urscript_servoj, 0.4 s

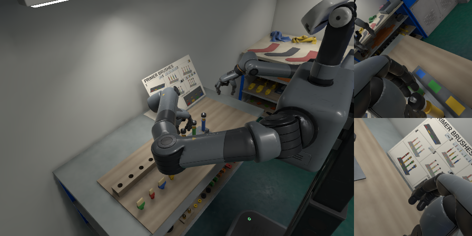R joints -11 64 1 133 54 -63 16, 476 -310 174, 1 0 -100, 94 35 0, 55, tips 16 10 124, 27 82 124, 6 82 124, -13 40 67. L joints 66 55 -67 100 114 -66 -62, 512 66 158, -1 1 -100, 37 93 0, 35, tips 17 -21 123, 26 -72 125, 6 -72 125, -13 -41 66. Torso joints 750. Camera 38 711 875, 48 -61 -63, -81 -58 -6
servoj([-0.1996, 1.1211, 0.0093, 2.3228, 0.9399, -1.1005, 0.2862]) # right
rq_move(108) # right
set_thumb([0.016, 0.010, 0.124]) # right
set_index([0.027, 0.082, 0.124]) # right
set_middle([0.006, 0.082, 0.124]) # right
set_ring([-0.013, 0.040, 0.067]) # right
servoj([1.1444, 0.9596, -1.1682, 1.7493, 1.9866, -1.1570, -1.0845]) # left
rq_move(163) # left
set_thumb([0.017, -0.021, 0.123]) # left
set_index([0.026, -0.072, 0.125]) # left
set_middle([0.006, -0.072, 0.125]) # left
set_ring([-0.013, -0.041, 0.066]) # left
set_torso([0.750])

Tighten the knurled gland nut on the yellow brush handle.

servoj([-0.1988, 1.1208, 0.0071, 2.3222, 0.9377, -1.1001, 0.2868]) # right
rq_move(109) # right
set_thumb([0.017, 0.011, 0.124]) # right
set_index([0.026, 0.082, 0.124]) # right
set_middle([0.006, 0.083, 0.124]) # right
servoj([1.1122, 1.1671, -1.3076, 2.0917, 1.4314, -0.7175, -0.0658]) # left
rq_move(164) # left
set_thumb([0.017, -0.022, 0.123]) # left
